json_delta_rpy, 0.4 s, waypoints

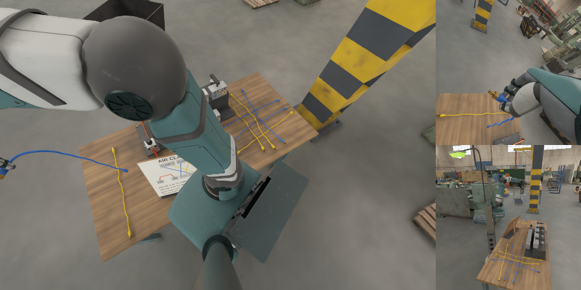R 476 348 1432, -14 -1 -99, 85 52 -12, 8, tips 13 34 124, 23 57 125, 4 56 125. Base. Head -51 63. Camera -21 124 1811, 28 -35 -89, -78 -62 0

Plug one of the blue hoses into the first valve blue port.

{"arm": {"position": {"x": 2.5, "y": 0.8, "z": 2.6}, "rotation": {"roll": 1.4, "pitch": 6.2, "yaw": -10.4}, "grip": 0.00, "thumb": {"thumb_x": 4.1, "thumb_y": 22.1, "thumb_z": -8.6}, "index": {"index_x": -2.3, "index_y": -14.9, "index_z": -6.1}, "middle": {"middle_x": 0.6, "middle_y": -8.3, "middle_z": -4.2}}, "base": {"forward": 0.1, "left": 0.0, "turn_left": 0.0}, "head": {"pan": 0.1, "tilt": 0.0}}
